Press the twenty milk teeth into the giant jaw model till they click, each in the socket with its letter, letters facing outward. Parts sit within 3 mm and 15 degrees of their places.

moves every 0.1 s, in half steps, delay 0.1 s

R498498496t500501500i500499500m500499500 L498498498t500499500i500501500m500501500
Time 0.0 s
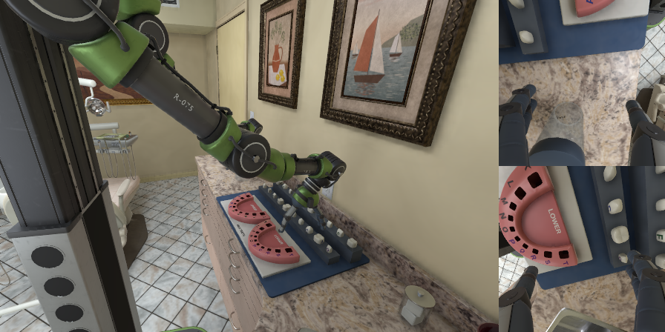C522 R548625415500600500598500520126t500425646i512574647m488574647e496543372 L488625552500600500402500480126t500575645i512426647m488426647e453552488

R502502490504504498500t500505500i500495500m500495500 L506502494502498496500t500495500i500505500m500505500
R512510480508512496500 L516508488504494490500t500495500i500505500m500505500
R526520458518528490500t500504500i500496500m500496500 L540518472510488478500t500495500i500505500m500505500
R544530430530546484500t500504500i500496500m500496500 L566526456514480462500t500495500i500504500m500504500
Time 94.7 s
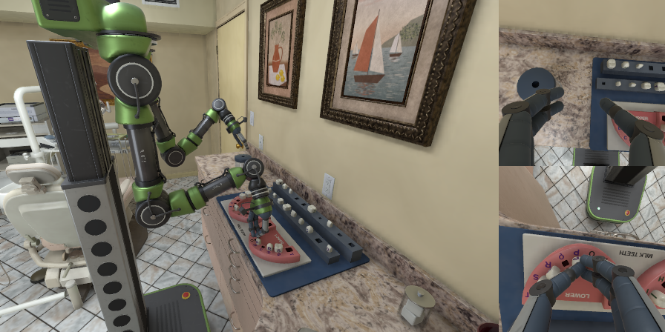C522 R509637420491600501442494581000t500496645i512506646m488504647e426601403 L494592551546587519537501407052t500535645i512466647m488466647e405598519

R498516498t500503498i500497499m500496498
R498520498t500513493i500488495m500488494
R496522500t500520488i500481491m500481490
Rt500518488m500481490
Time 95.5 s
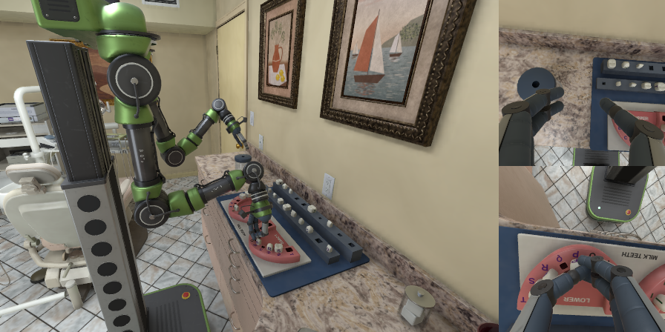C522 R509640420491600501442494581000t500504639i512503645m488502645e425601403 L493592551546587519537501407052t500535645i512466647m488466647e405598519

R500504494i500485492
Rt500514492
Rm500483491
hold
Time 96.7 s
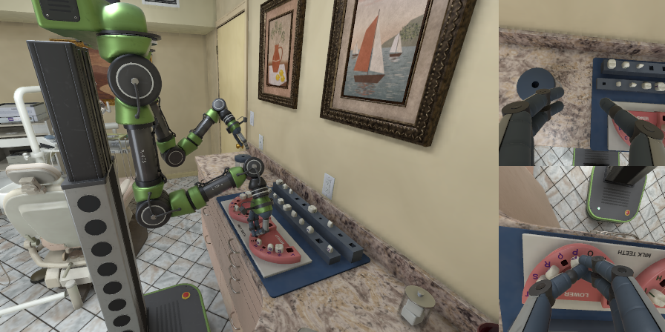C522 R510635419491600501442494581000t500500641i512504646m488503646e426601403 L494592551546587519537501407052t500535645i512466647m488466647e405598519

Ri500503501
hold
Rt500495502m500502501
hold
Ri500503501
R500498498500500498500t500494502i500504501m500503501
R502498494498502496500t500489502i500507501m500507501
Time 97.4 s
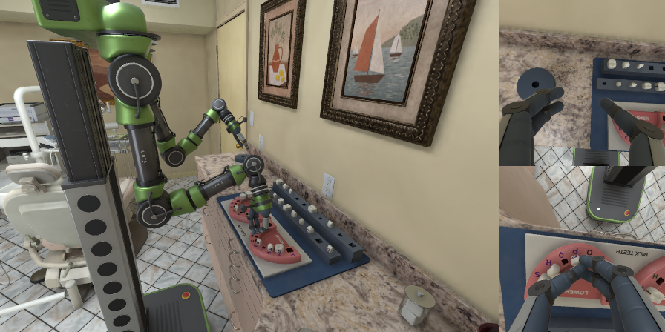C522 R509634419491600501442494581000t500500641i512505646m488503647e426601404 L494592551546587519537501407052t500535645i512466647m488466647e405598519

R504500490496504492500t500484503i500511502m500513502
R506500486496504490500t500485502i500510501m500513501
R508500486496504490500t500491501i500506500
R508500486494504490500t500497501m500503500
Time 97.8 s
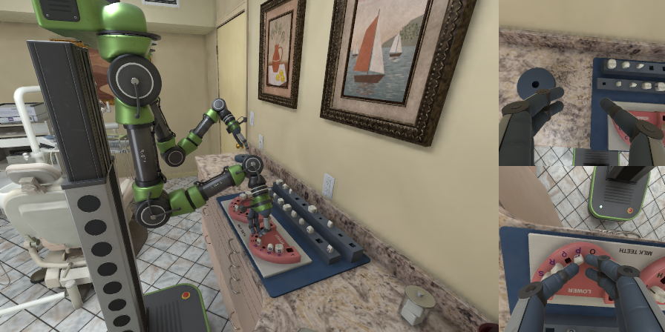C522 R511634418495600499443498582015t500483644i512515648m488515648e425601403 L494592551546587519537501407052t500535645i512466647m488466647e405598519

R508502486494506490500i500500499
R508508486494506490500t500501501i500499500m500499499
R508512488496504490500
R504514492t500501500m500499499
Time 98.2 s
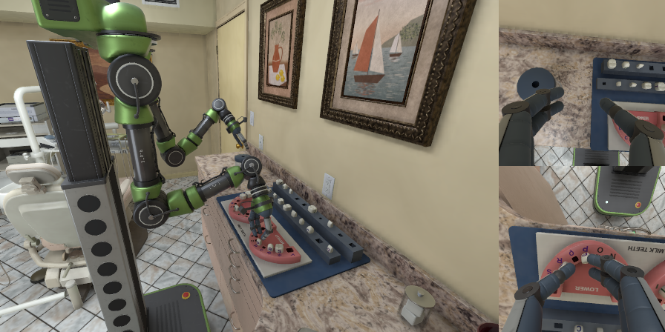C522 R512634416500600496446503584017t500482645i512516647m488517648e424601403 L493592551546587519537501407052t500535645i512466647m488466647e405598519

R500514496t500501500
Rt500501500
Rt500501500m500499500
Ri500499500
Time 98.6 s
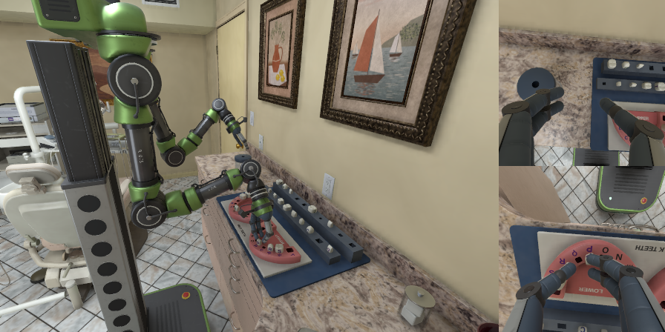C522 R513637415503600496446505584015t500483645i512515647m488516647e423601402 L493592551546587519537501407052t500535645i512466647m488466647e405598519

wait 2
R498504498
R498508498
R498512498
R500514500
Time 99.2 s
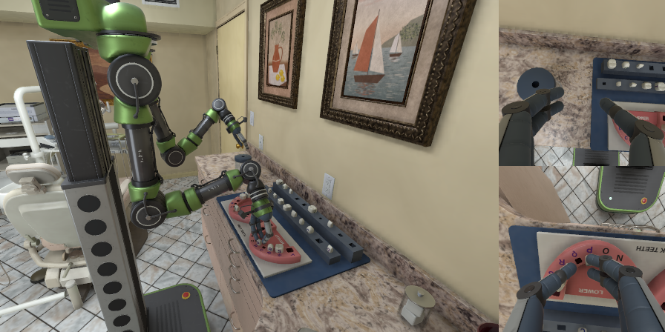C522 R513637415503600496446505584014t500484645i512515647m488515647e423601402 L494592551546587519537501407052t500535645i512466647m488466647e405598519

R500516500
R498518500
R498522498t500501500i500501500
R498528498
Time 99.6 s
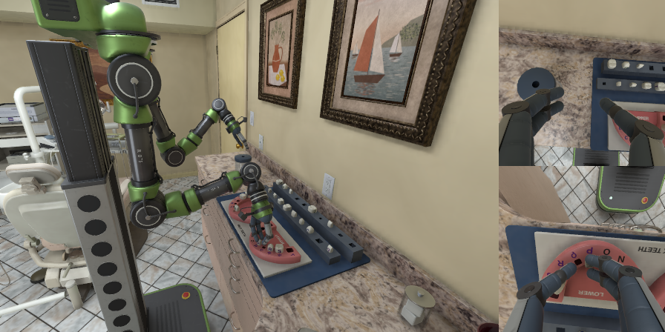C522 R513639415503600496446505584012t500484645i512513646m488514646e423600402 L493592551546586519537501407052t500535645i512466647m488466647e405598519

Ri500504501
Rm500504502
Ri500507504m500505503
R498520494i500509505m500506504
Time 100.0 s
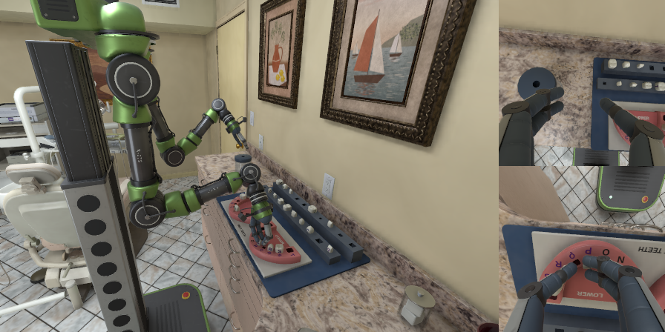C522 R513640416503600496446505584008t500485645i512509643m488511644e423600402 L493592552546586519537501407052t500535645i512466647m488466647e405598519

Ri500510505m500507504
Ri500511506m500508505
R498524496i500512506
R498528496i500512507m500509505
R496532496i500513507m500510505
R496538496i500515507
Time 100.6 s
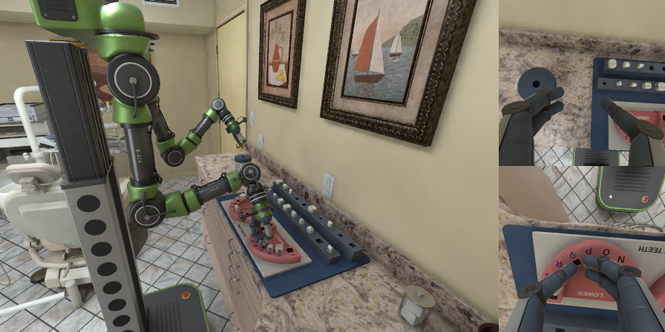C522 R513640415504600496446505584009t500485645i512509644m488511645e423600402 L493592551546586519537501407052t500535645i512466647m488466647e405598519

R498542496i500516507m500512505
R498546496i500518507
R498548496i500519507m500514506
Ri500521508m500515506
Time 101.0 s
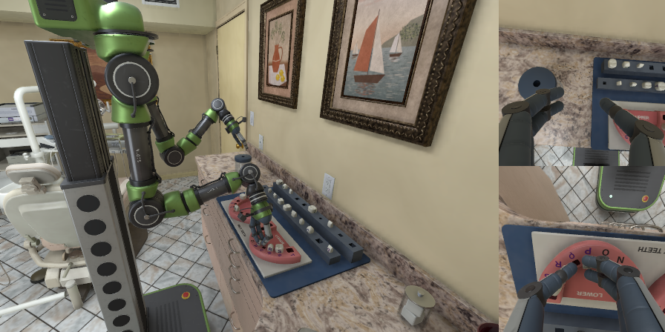C522 R513640416504600496446505584008t500485645i512509644m488510644e423600402 L492592551547586519537501407052t500535645i512466647m488466647e405597519

Ri500522508m500516507
Ri500524509m500517508
Ri500525509m500518508
Ri500526509m500519508
Ri500527509m500520508
R498536496i500529509m500521508
R498524496m500522508
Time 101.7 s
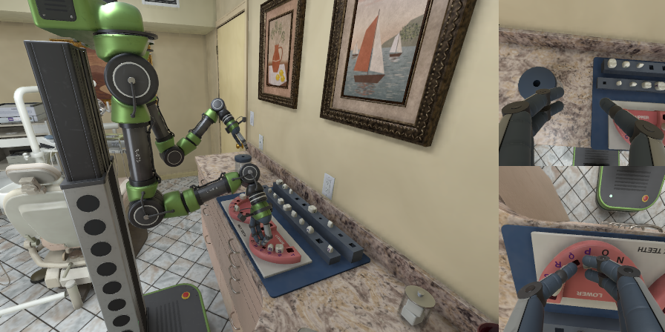C522 R513640416504600497446505584008t500485645i512509644m488511644e423600402 L492592551547586519537501407052t500535645i512466647m488466647e405598519

R498504496i500529508m500522508
R498486498i500529507m500522507
R496476502i500528506
R492472504
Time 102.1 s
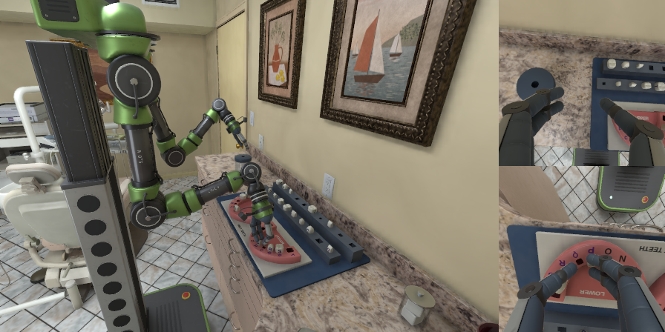C522 R514638414503600496446505584019t500485645i512519649m488522650e423601402 L494592551546587519537501407052t500535645i512466647m488466647e405598519

R494476504i500502499m500496498
Ri500482495m500485495
Ri500479495m500484495
hold
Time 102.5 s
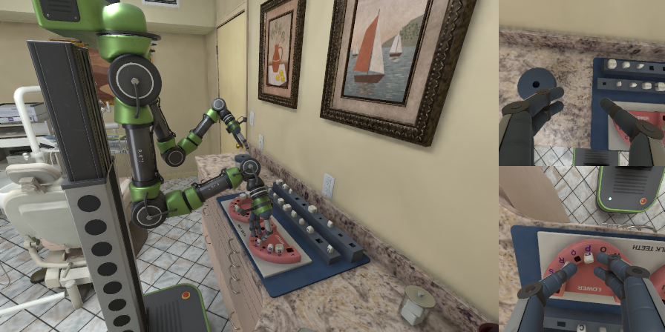C522 R513635415503600495446505584019t500485645i512522649m488519648e423601402 L493592551546586519537501407052t500535645i512466647m488466647e405598519

R500500498i500493498
Rm500498499
hold
R500498500t500495501i500504500m500504500
R510496504500502500500t500487501i500512500m500513500
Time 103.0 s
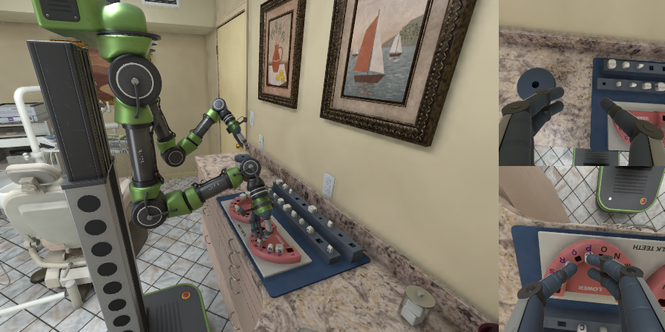C522 R513635415503600496446505584013t500485645i512515647m488515647e423601402 L494592551546587519537501407052t500535645i512466647m488466647e405598519

R528492510t500487500i500512500
R560488522502504500500
R588486532504506502500
R612484540506508502500t500499500
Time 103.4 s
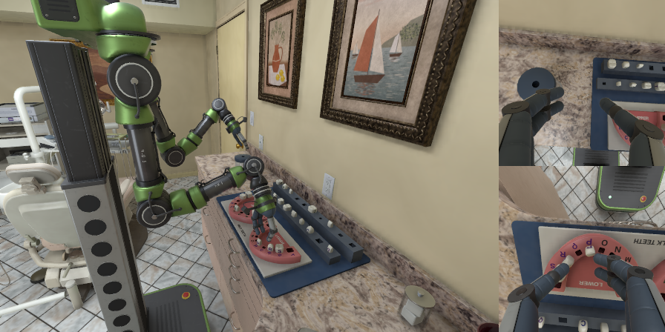C522 R517634417503600496447505585037t500472646i512526647m488526647e428601404 L493592551546587519537501407052t500535645i512466647m488466647e405598519

R622486544506510504500
R626486548506510502500
R626486548506510502500
R626486546506510502500
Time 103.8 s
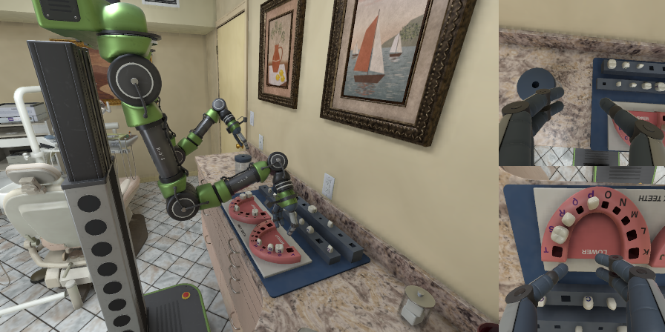C522 R540632426500600499452501588040t500471645i512527647m488528647e455596414 L494592551546587519537501407052t500535645i512466647m488466647e405598519

R626486546506508502500
R622488544506508502500
R616488544506508500500
R608490540506508500500
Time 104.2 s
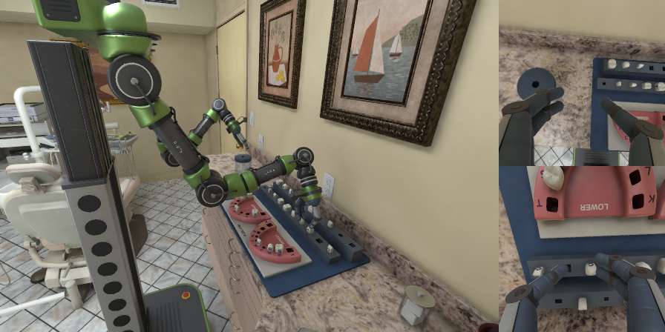C522 R561630434498600502457497590040t500471645i512527647m488528647e476586421 L494592551546587519537501407052t500535645i512466647m488466647e405598519

R598492536506508500500
R586494532504506500500
R572496528504506500500
R552498520
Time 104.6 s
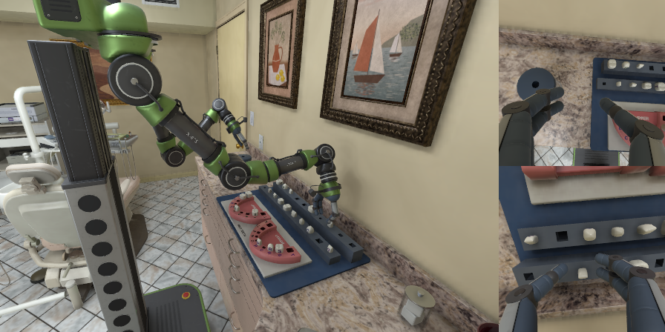C522 R576629439497600505461494592040t500471645i512527647m488528647e488576425 L494592551546587519537501407052t500535645i512466647m488466647e405598519

R532500512
R514500506
hold
hold
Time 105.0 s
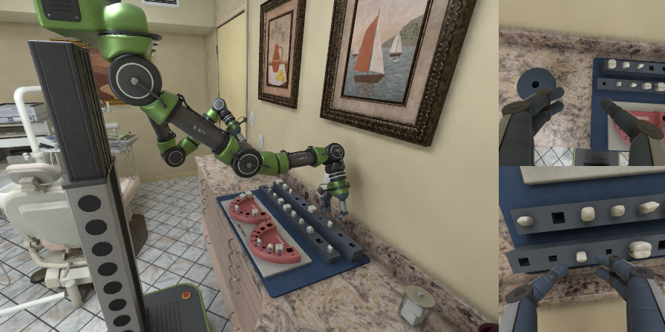C522 R583629442497600506462493592040t500471645i512527647m488528647e496567427 L494592551546587519537501407052t500535645i512466647m488466647e405598519

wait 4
R498498500
hold
hold
R498508500t500504500i500495500m500496500
R498522498502500500500t500505500m500495500
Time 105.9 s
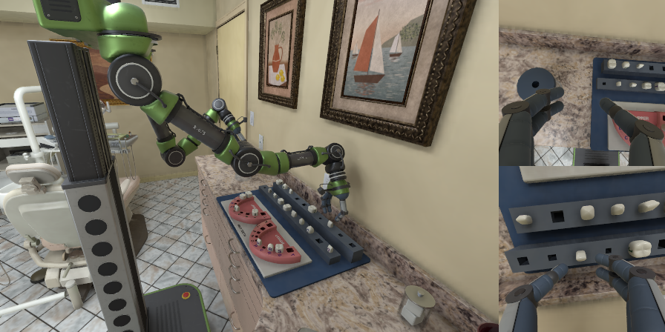C522 R584629443498600506462493592039t500471645i512527647m488528647e496567427 L494592551546587519537501407052t500535645i512466647m488466647e405598519

R498538498t500505500i500495500m500495500
R496546498t500505500i500494500m500495500
R496544500t500505500i500495500m500495500
R496538500t500505500i500494500m500495500
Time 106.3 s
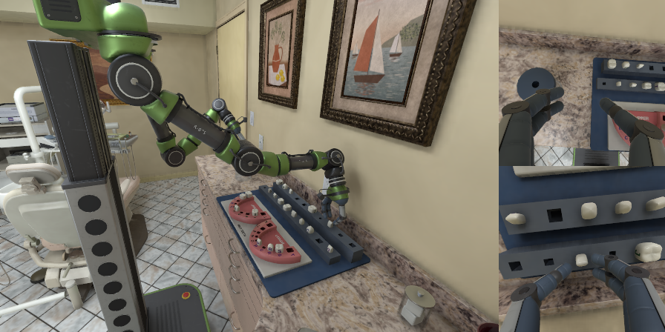C522 R584636443497600507462493592025t500478645i512520647m488521647e497566427 L494592551546587519537501407052t500535645i512466647m488466647e405598519

Rt500505500i500494500m500495500
R496510498t500505500i500494500m500495500
Rt500505500i500494500m500495500
Rt500505500i500494500m500495500
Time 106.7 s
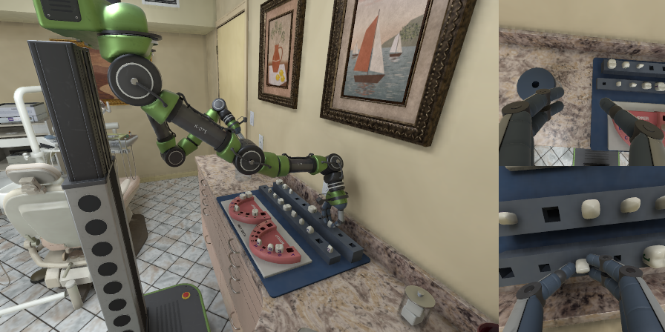C522 R584640443497600507462493592015t500483646i512514647m488516647e498565428 L494592551546587519537501407052t500535645i512466647m488466647e405598519

Rt500501499i500498499m500499499
Rt500506497i500494497m500495498
Rt500512494i500490495m500491496
R498496500t500515494i500488495m500489496
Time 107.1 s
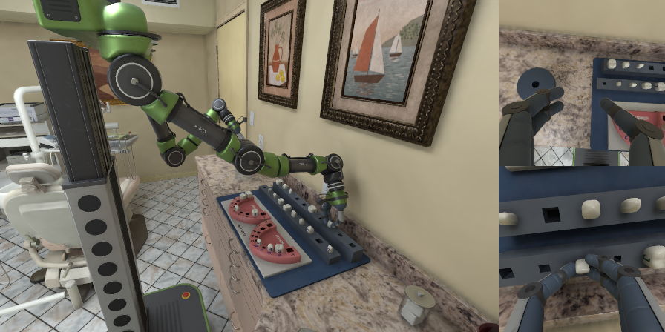C522 R584640442497600507462493592012t500485645i512513647m488514646e497565428 L494592551546587519537501407052t500535645i512466647m488466647e405598519

R498482500
R498466500
R492454502504504496500m500489496
R482450506508512490500
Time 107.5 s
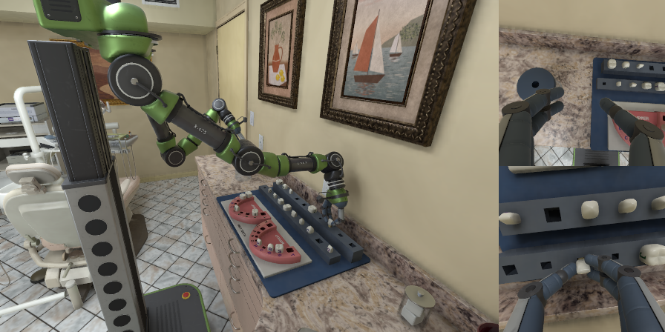C522 R584637443498600507462493592011t500486645i512513646m488514646e497566428 L494592551546587519537501407052t500535645i512466647m488466647e405598519

R462456512518528478500
R444462520528542466500
R428474526538554458500
R420478530544562456500
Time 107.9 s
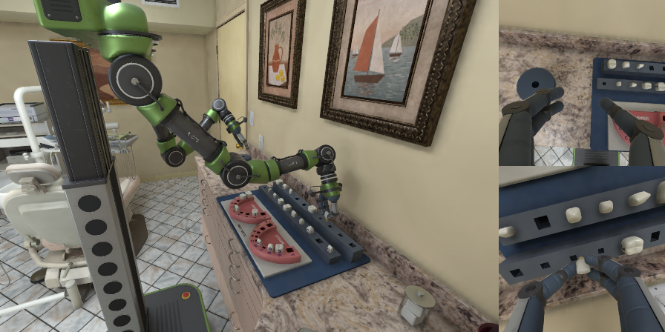C522 R577629446517597519480484597011t500486645i512513646m488514646e482581423 L494592551546587519537501407052t500535645i512466647m488466647e405598519

R416484530548566456500
R416488530550568460500
R418494532552570464500
R420496534552570468500
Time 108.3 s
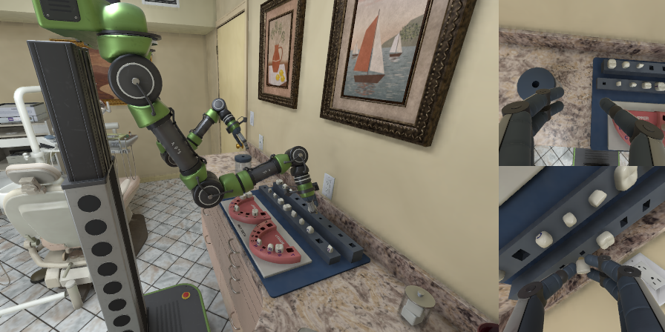C522 R564627452550581532510458590011t500486645i512513646m488514646e460594417 L493592551546587519537501407052t500535645i512466647m488466647e405598519

R420496534554572470500
R420496534554572474500
R420498536556572478500
R420498536556572482500
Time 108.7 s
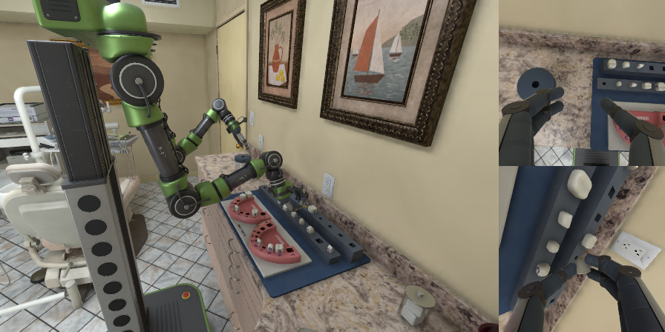C522 R551626458574561527534430563011t500486645i512513646m488514646e442599412 L493592551546587519537501407052t500535645i512466647m488466647e405598519

R420498536558574486500
R422498536558574490500
R422498538558574494500
R424500538558574498500
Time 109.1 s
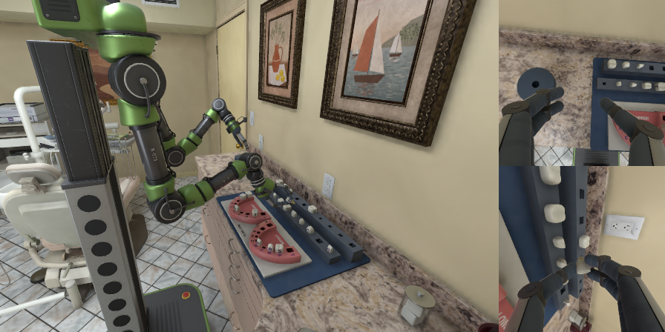C522 R540625463586550513546415525011t500486645i512513646m488514646e434600409 L493592551546587519537501407052t500535645i512466647m488466647e405598519

R422500538558574504500
R424498538558574508500
R424498536558572512500
R424498536556572516500
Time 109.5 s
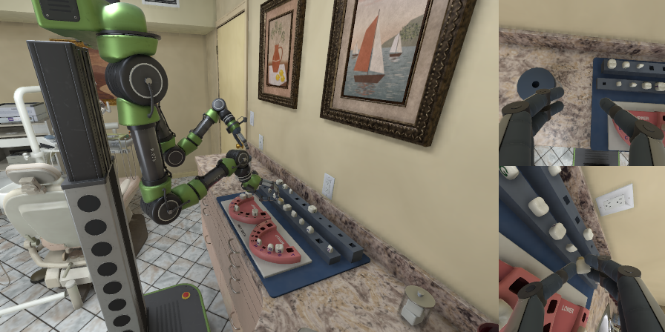C522 R526625470585552490547417469011t500486645i512513646m488514646e431601407 L493592551546587519537501407052t500535645i512466647m488466647e405598519

R424498538556572520500
R424498538556572524500
R426498538554572530500
R426498536552570534500
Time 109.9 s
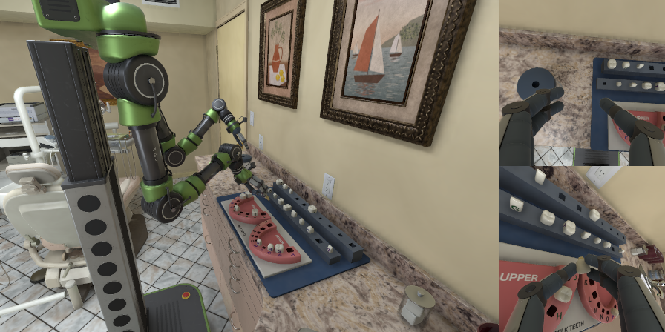C522 R513625476570568476534439428011t500486645i512513646m488514646e432600409 L493592551546587519537501407052t500535645i512466647m488466647e405598519

R426498534550570538500
R426500534550568542500
R428500534548568546500
R428500534546566548500
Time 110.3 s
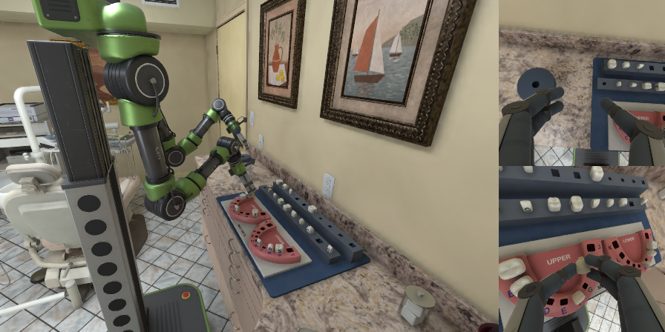C522 R500626482541588476511469405011t500486645i512513646m488514646e433600412 L493592551546587519537501407052t500535645i512466647m488466647e405598519

R430502532542564550500
R432504530538558552500
R446504522530546544500
R460504516520534534500
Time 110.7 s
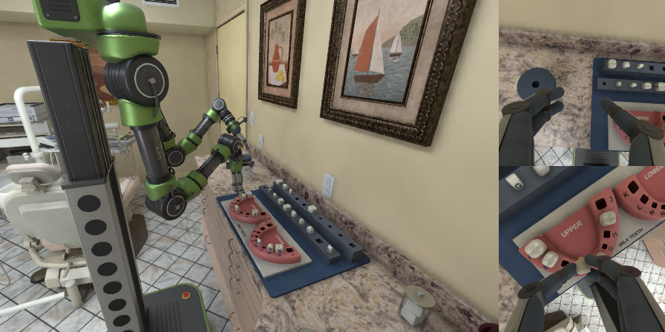C522 R488627488508599489483490402011t500486645i512513646m488514646e433600411 L493592551546587519537501407052t500535645i512466647m488466647e405598519

R476502508512520520500
hold
hold
hold
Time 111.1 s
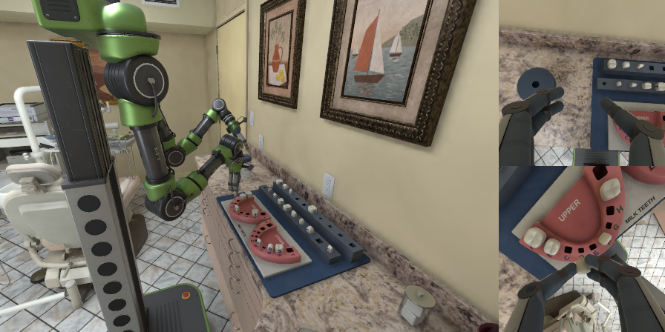C522 R485627489498600494475493403011t500486645i512513646m488514646e433600411 L493592551546587519537501407052t500535645i512466647m488466647e405598519

hold
R500510498498502498500
R500524496498504498500
R500540496496508498500
R500550496494510498500
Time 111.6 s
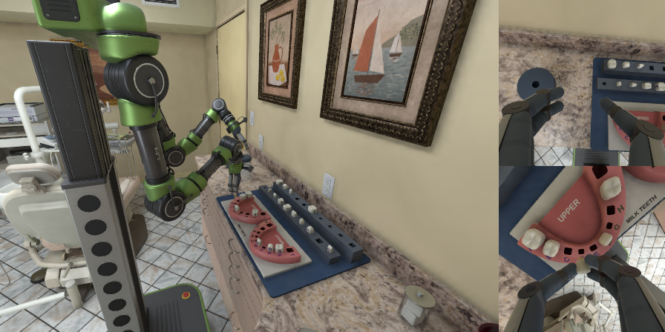C522 R485630489498600493474493404011t500486645i512513646m488514646e433600411 L493592551546587519537501407052t500535645i512466647m488466647e405598519

R500550496
R498544496
R498538496
R498534498
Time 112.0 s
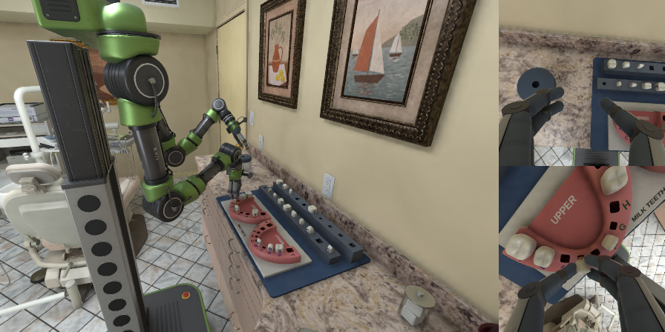C522 R485638489499600490470490405011t500486645i512513646m488514646e432600409 L493592551546587519537501407052t500535645i512466647m488466647e405598519

R500530498
R500526498
R500522498
R498522498
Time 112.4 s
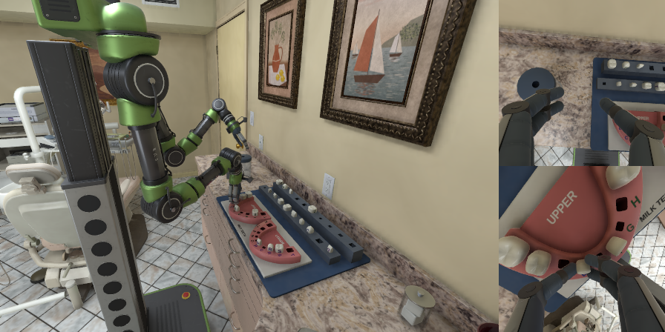C522 R485642489499600491470491405010t500486644i512513646m488514646e431601408 L493592551546587519537501407052t500535645i512466647m488466647e405598519

Rt500511496i500488495m500488495
R498520498t500513495m500489496
hold
hold
hold
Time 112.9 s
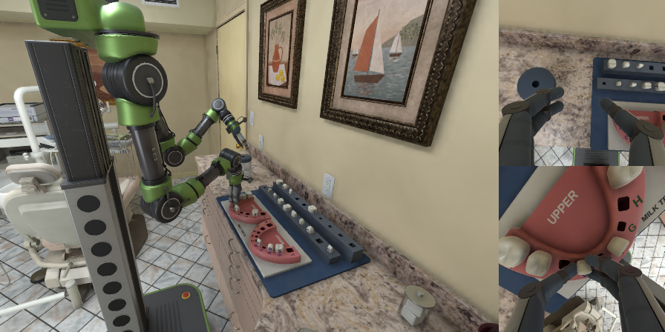C522 R485643489499600491470491405010t500487644i512513646m488515646e431600409 L493592551546586519537501407052t500535645i512466647m488466647e405598519

R498524496t500515494i500486495m500486496
R498530496t500521490i500480492m500481493
R498532496t500522489m500480492
Ri500480491
hold
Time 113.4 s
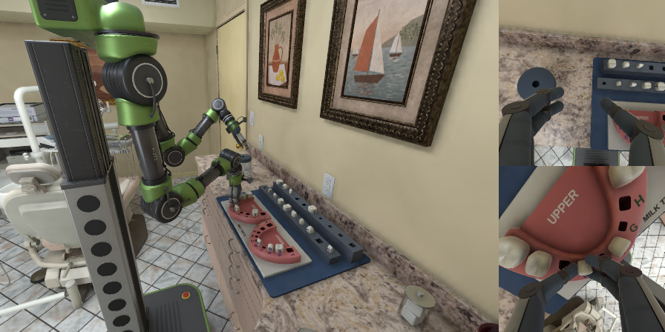C522 R485644489499600491470491405008t500488643i512513646m488515645e431600409 L493592551546586519537501407052t500535645i512466647m488466647e405598519

hold
R498516494t500511496i500489497m500489497
R496506494t500499500i500499500m500499500
R496502496t500499500i500501500m500501500
R498498496t500498500i500502500m500502500
R498484496t500497500i500503500m500503500
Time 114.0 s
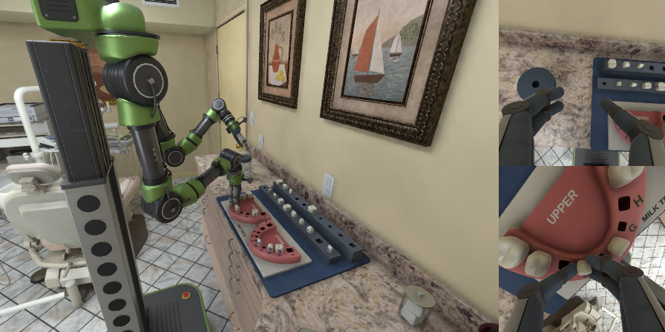C522 R485643489499600490470491405013t500486643i512515646m488516645e431601409 L494593551546587519537501407052t500535645i512466647m488466647e405598519

R500468494t500491501i500509501m500508501
R512450484500504500500t500488502i500512501m500511501
R532442470500510500500i500509501m500507501
R560446446500518500500t500495501i500504500
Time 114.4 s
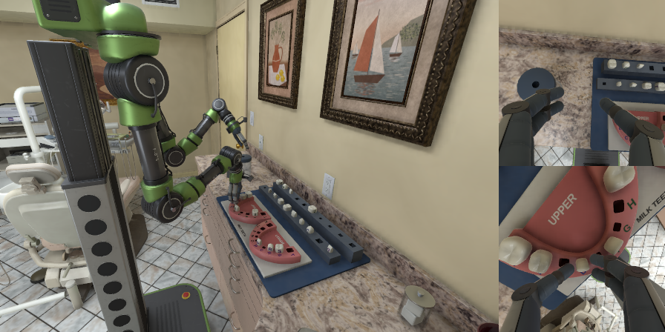C522 R486639488499600491469491405027t500478644i512522646m488523646e431601409 L493592551546587519537501407052t500535645i512466647m488466647e405598519

R584456426502524500500
R600468412502528500500
R606478406500528500500
R608486406500530498500
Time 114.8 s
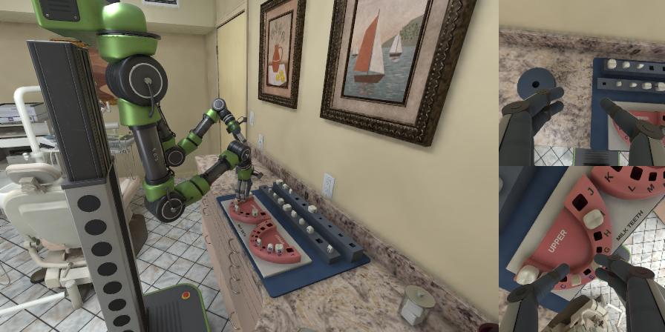C522 R501631476497600492456491411036t500473645i512526646m488526647e434600410 L493592551546587519537501407052t500535645i512466647m488466647e405598519

R610490406500530498500
R608494406500530498500
R610496404500530500500
R608500404500530500500
